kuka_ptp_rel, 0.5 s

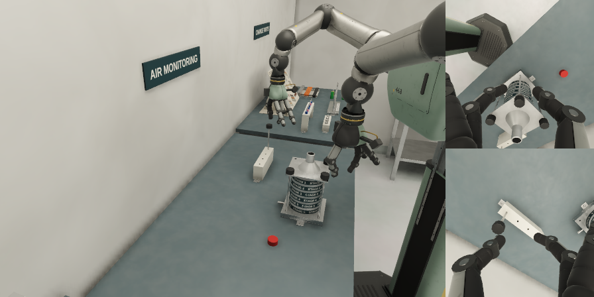R joints 130 56 -134 116 -71 15 32, 469 -335 230, 1 2 -100, -37 93 2, 45, tips 0 -32 145, 23 103 129, 0 30 146, -23 100 131. L joints 119 33 -110 138 -69 14 35, 355 125 238, -1 -1 -100, 93 37 -2, 40, tips 0 30 145, 23 -102 129, 0 -28 147, -23 -102 129. Torso joints 780. Base. Camera 721 896 681, -2 -90 -43, -100 3 -1

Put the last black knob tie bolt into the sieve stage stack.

R: PTP_REL {A1 -1.80, A2 3.53, A3 0.10, A4 -5.87, A5 -2.04, A6 -0.48, A7 -15.96}
R: GRIP(45.9)
L: PTP_REL {A1 -0.01, A2 0.03, A3 -0.01, A4 0.05, A5 0.01, A6 -0.04, A7 0.01}
L: GRIP(39.6)
